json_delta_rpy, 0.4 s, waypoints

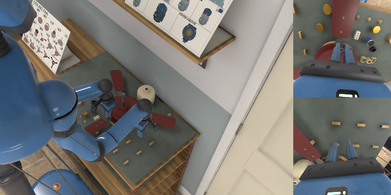R 511 -170 886, 0 0 -100, -97 -25 0, 28. L 434 33 901, -1 0 -100, 0 100 0, 15. Base. Camera -131 -797 2284, 45 44 -78, 75 -66 6

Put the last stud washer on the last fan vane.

{"right": {"position": {"x": -0.6, "y": 0.4, "z": 0.4}}, "left": {"position": {"x": 10.5, "y": -8.8, "z": 1.7}, "rotation": {"roll": -0.3, "pitch": -0.3, "yaw": 0.0}, "grip": 0.11}}
